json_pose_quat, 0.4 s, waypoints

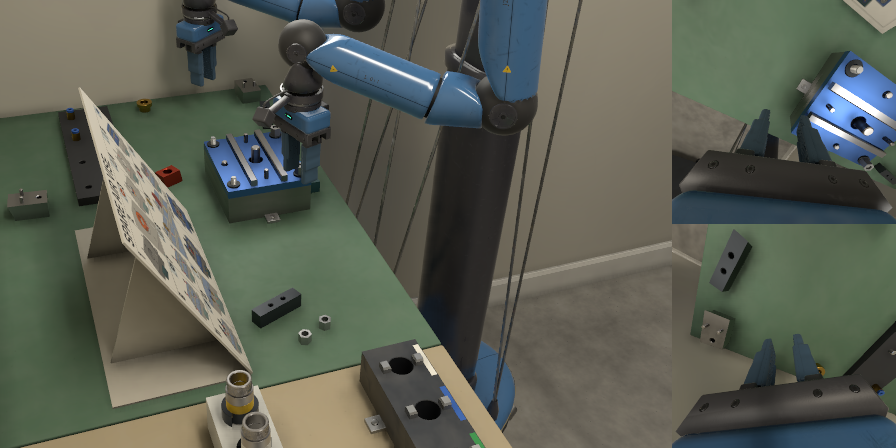R 294 -400 952, 0 0 -100, 87 50 0, 27. L 286 39 971, 0 0 -100, 19 -98 0, 39. Base. Camera 829 1117 1711, -41 -71 -58, -88 47 4
{"right": {"position": [0.294, -0.400, 0.952], "rotation": [0.000, -0.499, -0.866, 0.000], "gripper": 0.027}, "left": {"position": [0.286, 0.039, 0.971], "rotation": [0.002, 0.995, 0.097, -0.002], "gripper": 0.039}, "base": [0.000, 0.000, 0.000]}

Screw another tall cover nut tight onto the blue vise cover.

{"right": {"position": [0.293, -0.400, 0.952]}, "left": {"position": [0.306, 0.083, 0.963], "rotation": [0.001, 0.932, 0.362, 0.001]}}
